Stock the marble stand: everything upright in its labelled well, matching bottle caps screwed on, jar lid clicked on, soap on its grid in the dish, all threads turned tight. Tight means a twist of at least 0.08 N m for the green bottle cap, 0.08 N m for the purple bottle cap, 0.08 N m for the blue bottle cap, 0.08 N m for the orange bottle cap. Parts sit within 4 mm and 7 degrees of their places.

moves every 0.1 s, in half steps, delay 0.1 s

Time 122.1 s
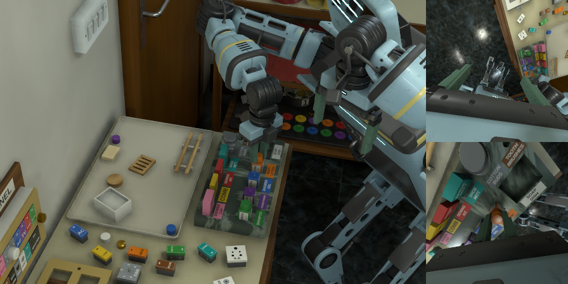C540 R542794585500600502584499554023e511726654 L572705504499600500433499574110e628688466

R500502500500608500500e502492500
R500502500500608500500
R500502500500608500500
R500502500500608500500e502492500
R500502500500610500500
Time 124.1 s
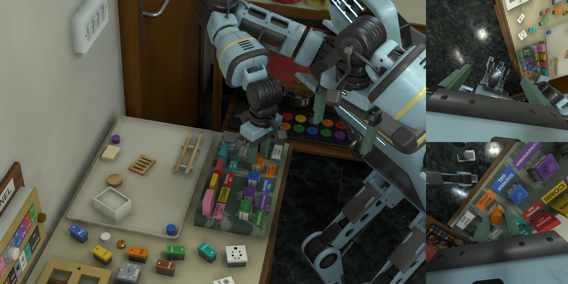C540 R542795585500600501427501432032e512720654 L571705504499600501433499574110e628688466

R500500500500492500500
R500498500500454500500
R500498500500412500500
R500500500500394500500e498506502
R500500500500394500500
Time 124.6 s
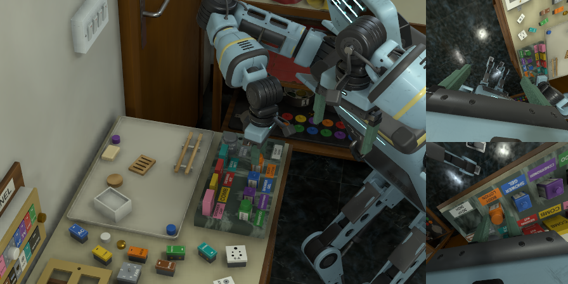C540 R542794585500600501464501407032e512722654 L571705504499600501433499574110e628688466

R500500500500394500500e500504498
R500500500500392500500
R500500500500392500500
R500500500500392500500e498506500
R500500500500392500500
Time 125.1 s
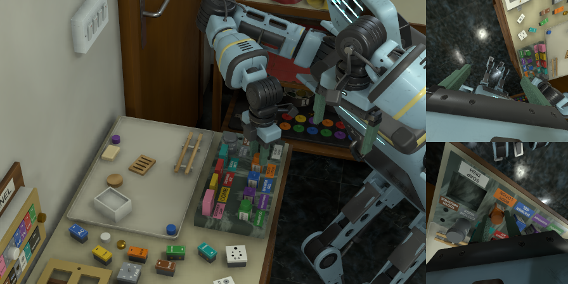C540 R542794585500600501561501421032e512724654 L572705504499600500433499574110e628688466

R500500500500392500500e498504502
R500500500500392500500
R500500500500392500500
R500500500500392500500e498506502
R500500500500392500500
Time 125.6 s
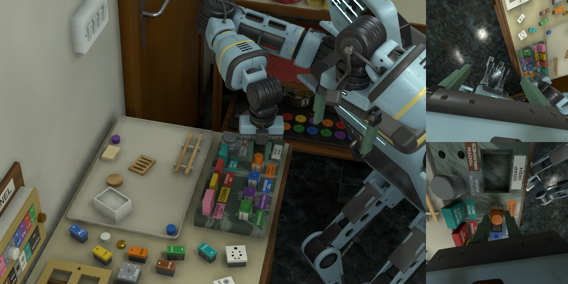C540 R542794585500600502599500512032e511726654 L571705504499600500433499574110e628688466

R500500500500392500500e498504504
R500500500500392498500
R500500500500392498500e500506500
R500502500500392500500
R500500500500392500500e498504502
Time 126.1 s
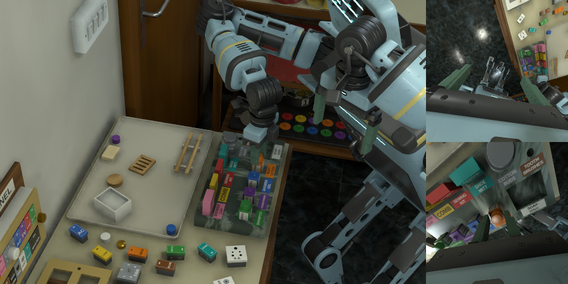C540 R542794585500600501541499591032e511727655 L571705504499600501433499574110e628688466

R500500500500400500500
R500500500500438500500
R500500500500478500500
hold
hold
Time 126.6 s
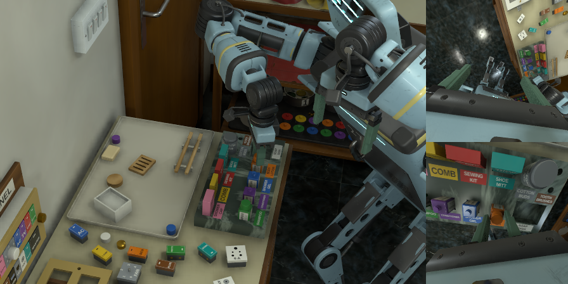C540 R542794585500600501483499599032e511729655 L571705504499600500433499574110e628688466

R500500500500500500487
hold
hold
R500500500500500500493
R500500500500508500500
R500502500500546500504e502492498
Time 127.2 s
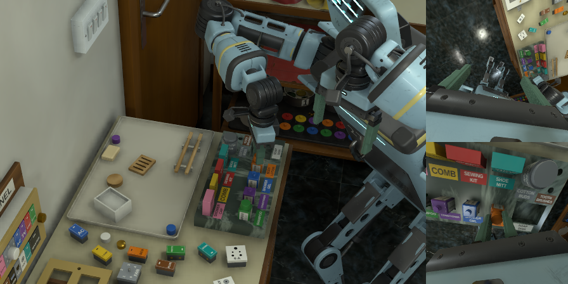C540 R542794585500600501483499599023e511729655 L571705504499600500433499574110e628688466

R500502500500586500500
R500502500500604500500
R500502500500608500500e502492498
R500502500500608500500
R500502500500608500500
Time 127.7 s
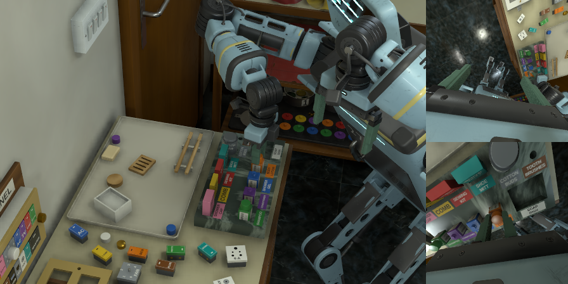C540 R542794585500600501555499583023e511727655 L571705504499600500433499574110e628688466

R500502500500608500500e502494498
R500502500500608500500
R500502500500608500500e502494498
R500502500500608500500
R500502500500608500500e502490500
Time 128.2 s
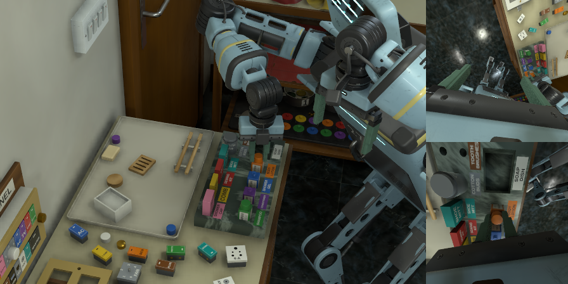C540 R542795585500600501600500495023e511726655 L572705504499600501433499574110e628688466

R500502500500608500500
R500502500500608500500
R500502500500608500500e502494496
R500502500500606500500
R500500500500608500500e503490494
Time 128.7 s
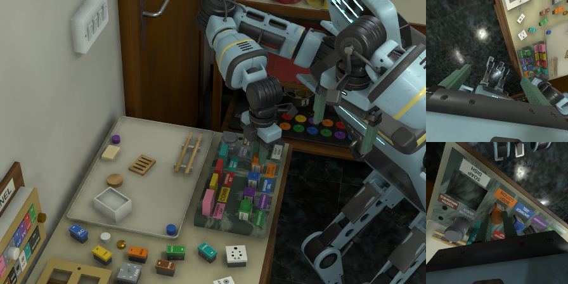C540 R542795585500600501548501412024e512724654 L572705504499600500433499574110e628688466

R500500500500608500500
R500500500500610500500e502492498
R500500500500610500500
R500500500500602500500e502492498
R500500500500564500500
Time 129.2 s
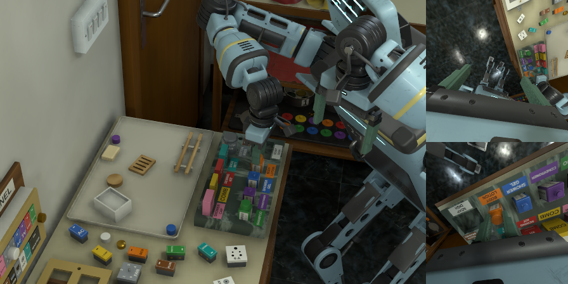C540 R542795585500600501450501413024e512722654 L572705504499600500433499574110e628688466

R500500500500524500500
hold
hold
R500500500500500500511
hold
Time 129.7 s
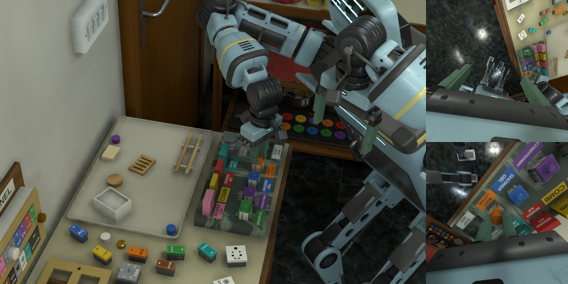C540 R542795585500600501428501431023e512721654 L571705504499600501433499574110e628688466

hold
hold
R500498500
R500484500
R498466498
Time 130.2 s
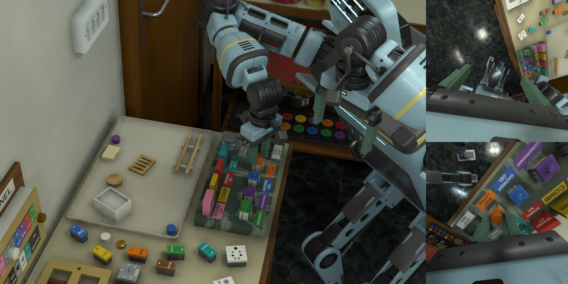C540 R542794585500600501428501431034e512721654 L571705504499600501433499574110e628688466

R487450489500506500500
R474446476500510500500e509470493
R452460454500518500500e502476474
R432482436500526500500e492492457
R419498423500530498500e489498441
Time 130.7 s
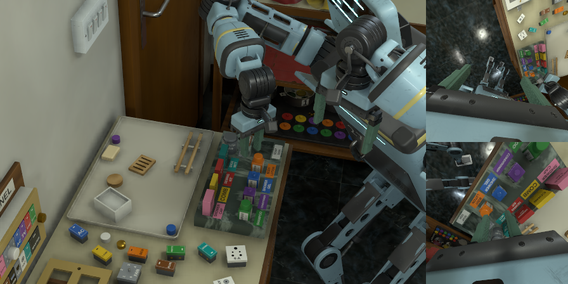C540 R531783576500600501419501441034e513715649 L572705504499600500433499574110e628688466

R412502418500532500500
R410502416500534502500
R410504416500534502500
R410504416500534500500
R410504416498534500500
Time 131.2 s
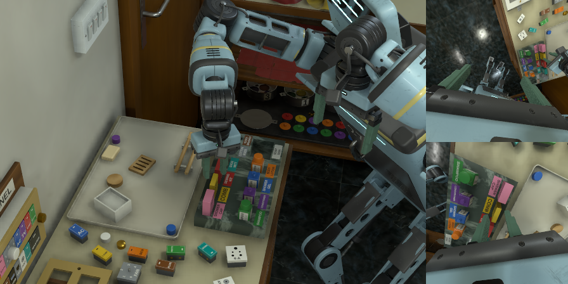C540 R509783555501600502406501467034e511716633 L572705504499600500433499574110e628688466

R412504420498532502500
R419508425500530502500
R436526440500524502500
R454546456500518502500
R472568474498510502500
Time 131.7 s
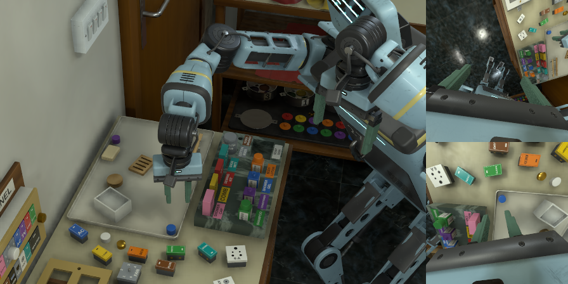C540 R489787536501600502400501493034e512723609 L572705504499600500433499574110e628688466

R487582489
R496572498e495528492
R500548500
R500520500
R500506500
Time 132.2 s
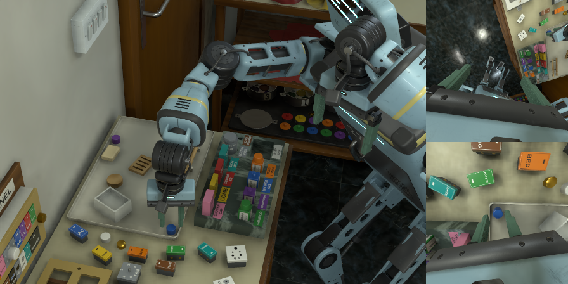C540 R486804534501600501400501496034e512732604 L571705504499600500433499574110e628689466

hold
hold
hold
R500500500500500500473
hold
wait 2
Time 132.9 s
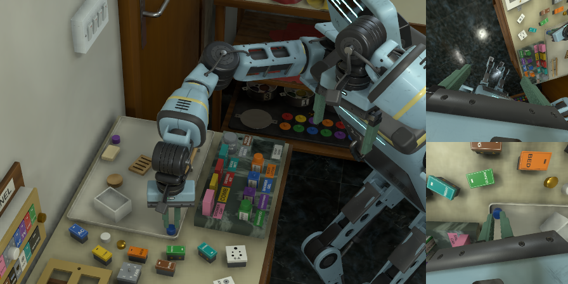C540 R486804533500600501400500496007e512733604 L571705504499600500433499574110e628689466

hold
hold
R500504500
R500510500
R500514500
R500516500
